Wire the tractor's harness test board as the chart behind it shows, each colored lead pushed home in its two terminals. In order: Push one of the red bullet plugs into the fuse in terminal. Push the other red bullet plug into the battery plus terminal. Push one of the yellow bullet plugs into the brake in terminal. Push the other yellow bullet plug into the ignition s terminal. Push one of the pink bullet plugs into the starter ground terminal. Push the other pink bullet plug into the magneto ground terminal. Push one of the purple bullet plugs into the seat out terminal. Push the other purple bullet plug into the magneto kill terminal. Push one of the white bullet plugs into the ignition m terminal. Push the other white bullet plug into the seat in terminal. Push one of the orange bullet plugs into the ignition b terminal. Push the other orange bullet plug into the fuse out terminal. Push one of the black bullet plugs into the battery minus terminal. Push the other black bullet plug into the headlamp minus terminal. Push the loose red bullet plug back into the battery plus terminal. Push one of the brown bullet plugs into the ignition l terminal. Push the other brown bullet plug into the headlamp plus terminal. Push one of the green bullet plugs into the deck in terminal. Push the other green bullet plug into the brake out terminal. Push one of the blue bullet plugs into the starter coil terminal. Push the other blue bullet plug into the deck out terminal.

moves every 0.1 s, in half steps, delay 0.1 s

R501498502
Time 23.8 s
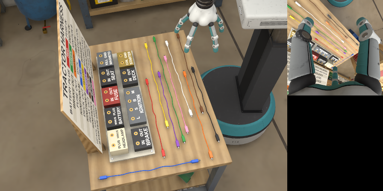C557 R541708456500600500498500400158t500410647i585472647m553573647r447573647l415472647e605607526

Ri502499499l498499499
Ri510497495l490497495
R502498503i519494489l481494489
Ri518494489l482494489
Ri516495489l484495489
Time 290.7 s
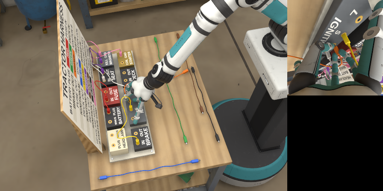C557 R471776429445583509418444513020t500483647i612464630m511515647r489515647l388463630e569647446

R505498504497500485500
R502498503498500482500
R502498503498500482500
R502498503497500478500m483496493r516497493
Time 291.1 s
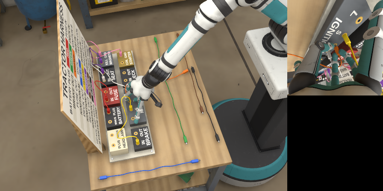C557 R472776429453588508413452514021t500483647i612464630m511515647r489515647l388463630e569647447

R502496503495500475500
R503496501494500470500m483495493
R504496502495500467500
R502496503494500466500m483495492
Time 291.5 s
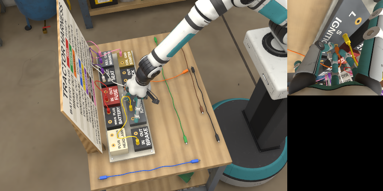C557 R472775429471596505406471515021t500483647i612464630m511516647r489515647l388463630e565650449

R501496502494500466500m483494492
R501498502496500476500r517496493
R504500502498500489500
Rm483494492
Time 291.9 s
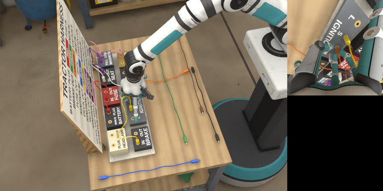C557 R473774429490600502402490516020t500483647i612464630m511515647r489514647l388463630e561655450

hold
hold
R502502503
R502504503m482493491
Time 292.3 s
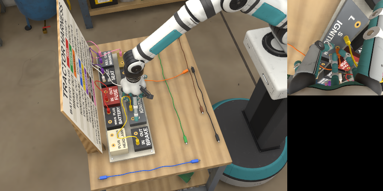C557 R473774429491600501402491516020t500483647i612464630m511515647r489514647l388463630e561655450

R502504503r517497493
R504504502
R504506502
Rr518497492
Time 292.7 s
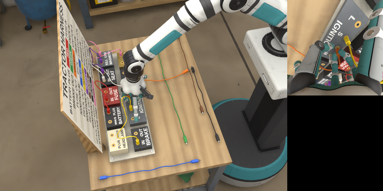C557 R473775429491600501402491516019t500483647i612464630m510513646r489514647l388463630e561655450

R502506503
hold
R504508502m483496493
R504508502m482497493r519498493
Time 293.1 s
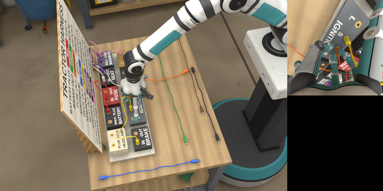C557 R473775429490600501402490516018t500483647i612464630m511512646r489513646l388463630e561655450

hold
Rm482498493r519499493
hold
hold
R502508503m482499493
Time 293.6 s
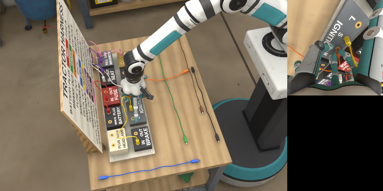C557 R473775429490600501402490516018t500483647i612464630m511513646r489514646l388463630e561655450

R502512503
R502512503m482499494
R502514503r520500493
R502514503501500497500m481500494
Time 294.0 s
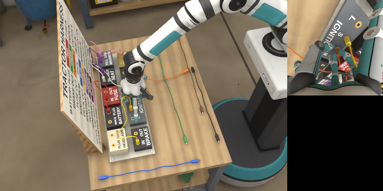C557 R473776429490600501402490516018t500483647i612464630m511513646r489513646l388463630e560656450

R505516504r520500494
Rm481501494
R505514504m481501494r520500494
R505512504
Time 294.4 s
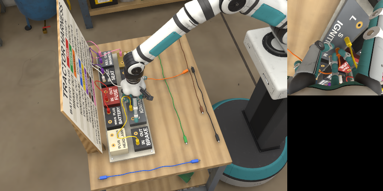C557 R473777429491600501402491516019t500483647i612464630m511513646r489514646l388463630e560656449

hold
Rm480502495r520501494
hold
hold
R504504502
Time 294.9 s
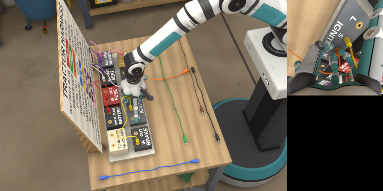C557 R473777429490600501402490516019t500483647i612464630m511513646r489514646l388463630e560656449

R504496502m480502494
R502494503m480502494r521501493
R502494503
R501494504r521499492
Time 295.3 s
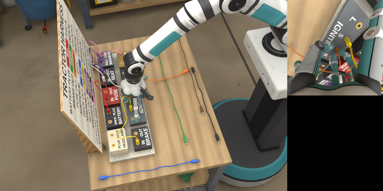C557 R473776429492600502402491516021t500483647i612464630m511515648r489516648l388463630e560656450

Rm479501492
Rm479500492
Rr520498491
R502496503t500499500m479500491
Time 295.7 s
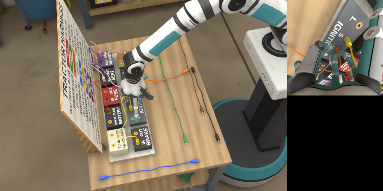C557 R473776429492600501402492516021t500483647i612464630m512516648r490516648l388463630e560656450

R508502502t500495500m481503491r517501491
R514508500t500492500m484507492r514504492
R516506502t500490500m487510492r511507492
R513504501t500489500m490512493r508509493
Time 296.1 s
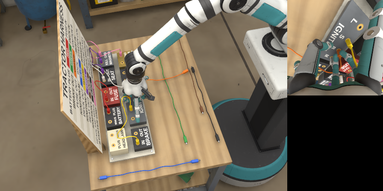C557 R475777429491600501402491516034t500475647i612464630m512522646r489523646l388463630e561655449

R509502503t500489500m493513494r506511494
R508500502t500490500m494513496r504512495
R507498503m495512497r503509497
R507498503m496509499r501507499
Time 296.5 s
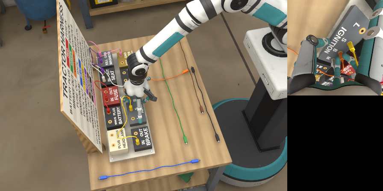C557 R477778429492600502402492515058t500463647i612464630m513535642r488535642l388463630e562654449

R507498503m498506501r500504501
R507498503m499503502r499502502
R507498503m500501503r498500503
R508500502m501499503r497498503
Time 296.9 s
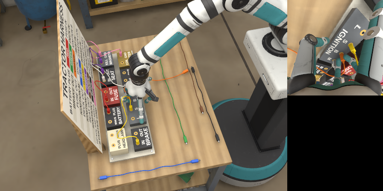C557 R478778429491600502402491515064t500462647i612464630m513539644r487538644l388463630e562653449

R508500502m501498502r496497503
Rm502497502r494494502
Rm505494501r494494501
Rm506494501
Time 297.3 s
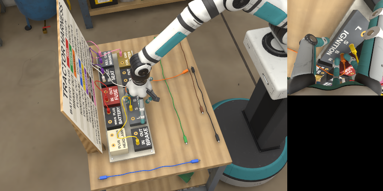C557 R479778429491600502402491516062t500462647i612464630m516536647r480533646l388463630e563653449

R504496502m506494500r497498500
R507490503r499499500
R506478501
R504468502
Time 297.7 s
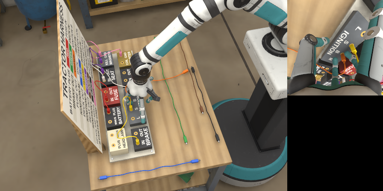C557 R480776428491600502402491516060t500462647i612464630m522531647r478531647l388463630e564652449

R504476502
hold
hold
hold
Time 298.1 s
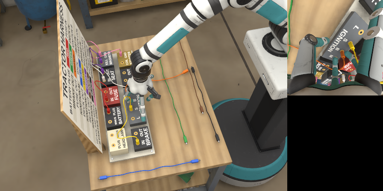C557 R480773428491600502402491516060t500462647i612464630m522531647r478531647l388463630e565650450

R501478504499492491500t500502500i501500499m499498500r501499500
R503454505498484482500t500505500m497496500r503496500
R512434514498482479500t500505500m497496500r505493500
R524424525499480477500t500505500m497496500r503496500
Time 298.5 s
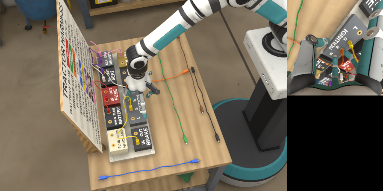C557 R482765430502600500400502506053t500466647i611464631m520528647r480528647l388463630e565649451

R541434540498480475500t500505500m497496500r503496500
R556454554499480474500t500503500m499498500r501499500
R564478563502480474500t500508497i500499499m495494497r505493497l501501501
R568498565505480475500t500501500i502499498m499499500r501499500l499500500
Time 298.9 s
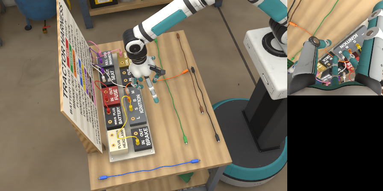C557 R495755442522597503403522489039t500473645i610464632m517523646r484522645l388463630e569645456

R568512565505480475500t500504499i502499498m498497499r502497499
R568520565505480475500t500510496i500500499m494492497r505493497l503501503
R569526562505480475500t500499500i502499498m500500501r499500500l501500500
R567528561508478476500t500496502i503499497r498502502l499500499
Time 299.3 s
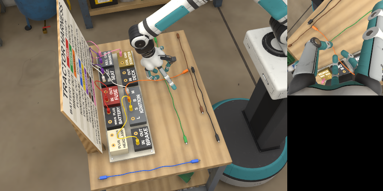C557 R508759454537592509410538477028t500479643i609465633m513518644r487518644l390464631e570644459

R565532560508478476500i504499496
R565536560508480476500l497499497
R565544557510480476500i502499498r500501500l496499496
R562548552512480478500i502499498l497499497
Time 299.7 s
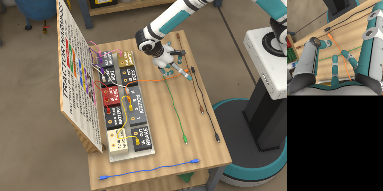C557 R525768469552582524425557466040t500472647i611464631m516522647r484523647l389464631e567646461

R550548541512480478500i504499496
R538546532513480479500i502500498l497499497
R525536519510484483500
R514522510508488490500i502499498
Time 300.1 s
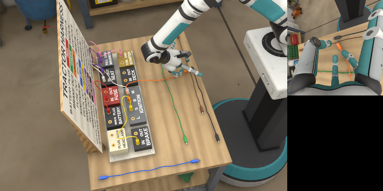C557 R532776475559573536438569462040t500472647i611464631m516523647r484523646l389464631e561653460

R505510504504494495500
R503504501
hold
hold
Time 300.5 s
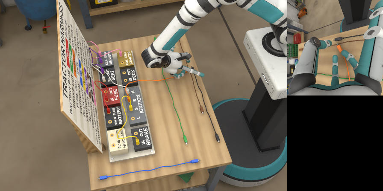C557 R532778475560570539441571462040t500472647i613463629m516523647r484523646l388464630e559655459

hold
R512502507
R519508511
R517518510499502503500
R509524506
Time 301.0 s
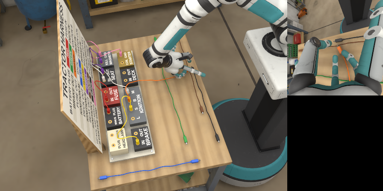C557 R535779476559571538440571462040t500472647i613463629m516523647r484523646l388464630e559655459

R505526504
R504524502
R501516502
R500510500
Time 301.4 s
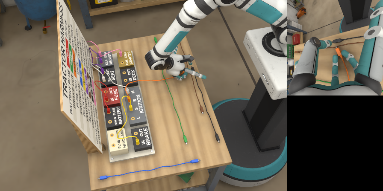C557 R535785477559571538440570462039t500472647i613463629m516522647r484522646l388464630e557658459

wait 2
Rm500503501
Rm501504501r500503501
Rt500502500m499501501r501502501l499499499
R502504503t500506500m497498501r503498501
R502506503
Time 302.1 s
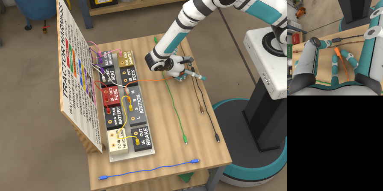C557 R535786476559571538440570462036t500473647i613463629m516520646r484520646l388464630e557658459

R504506502t500506500m497498501r503498501l499500499
R504506502t500504500m497499501r503498501
Rt500507496i499500501m496497498r503498498l500501500
Rt500514491i496501503m492493494r507493494l503501502
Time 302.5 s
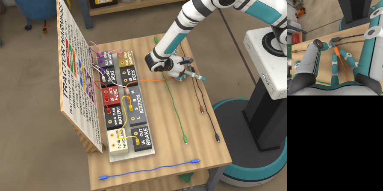C557 R535787476559571538439570462023t500480647i613463629m513514646r487514646l389464631e556659459

Rt500500501i500500499m499502501r502502501l497499497
Ri501500499m499504502l498499498
Rt500492505m499506503r502505504l495498495
Rm498506502r502505502
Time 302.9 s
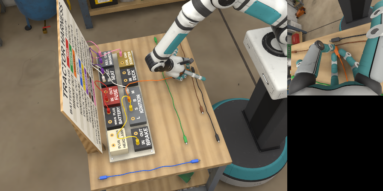C557 R535787477559571538440570462020t500482646i612463630m513513646r487513646l390464632e556659459

Rr502505502l496499496
Rm498506502r502506502
Rr503506502
Rm497507502
Rr503507502
Rm497507502
Rm496508502
Rr504508501
Rt500502500m497504501r503504501l498499498
R501500502t500503499m497500499r504499499
R501494502t500506497i496501503m495497497r505496497l500500499
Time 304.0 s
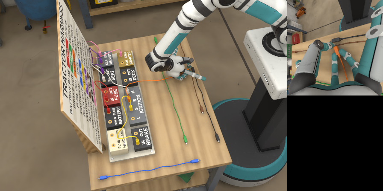C557 R535787477559571538440570462021t500482646i613463629m512514647r488514647l390464632e556659459

R503486501t500501500i500500499m498501500r502501500l497499497
R503480501t500499501i501500499m497501500
R501474502r503502500l496499496
R501470502l496499496
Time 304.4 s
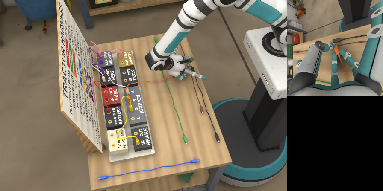C557 R535784476559571538440570462021t500483646i612464629m512515647r487514647l390464632e558656459

R501468502m496500499r504500499
R503470501r504500499
R501476502m495500499r505499499
R501482502r505499498
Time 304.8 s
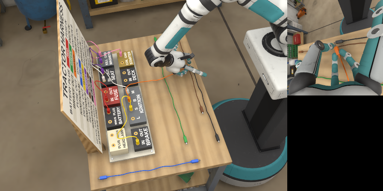C557 R535777476559571538440570462022t500483646i613464629m512515647r488515647l390464631e561652460

R501490502m495499498r506499498
R501494502m494499498
Rm494498498r506499498
hold
